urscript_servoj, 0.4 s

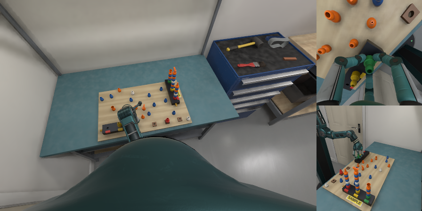R joints -23 7 93 -8 -61 -168, 461 150 71, 0 0 -100, -98 -22 0, 21, tips 0 -18 151, 16 9 152, -17 10 152. Torso joints 840. Base. Camera 98 -4 869, 51 -3 -86, -5 -100 0
servoj([-0.4052, 0.1204, 1.6296, -0.1343, -1.0640, -2.9337])
rq_move(219)
set_thumb([0.000, -0.018, 0.151])
set_index([0.016, 0.009, 0.152])
set_middle([-0.017, 0.010, 0.152])
set_torso([0.840])
set_base([0.000, 0.000, 0.0000])

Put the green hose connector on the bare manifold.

servoj([-0.4114, 0.1220, 1.5950, -0.1668, -1.0372, -2.8807])
rq_move(245)
set_thumb([0.000, 0.002, 0.140])
set_index([-0.010, -0.007, 0.133])
set_middle([0.010, -0.005, 0.133])
